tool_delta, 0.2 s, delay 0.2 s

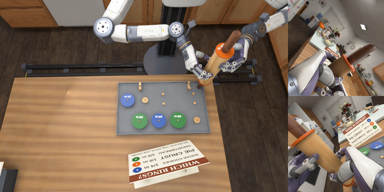R 287 678 383, 91 30 -30, -31 0 -95, 53, tips 15 14 124, 23 82 125, 6 81 125, -10 40 62, -21 40 56. L 294 594 382, -98 0 -20, -20 1 98, 52, tips 15 -14 124, 24 -82 126, 7 -82 125, -10 -43 56, -22 -42 51. Base. Camera 880, 0 94 35, 100 0 0

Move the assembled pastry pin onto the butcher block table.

R500501500500500500485t503540488i498478496m500478494r500501495l500501496 L498499500500500500501t500502500i500498500m500498500r500501500l500500500 B500500500
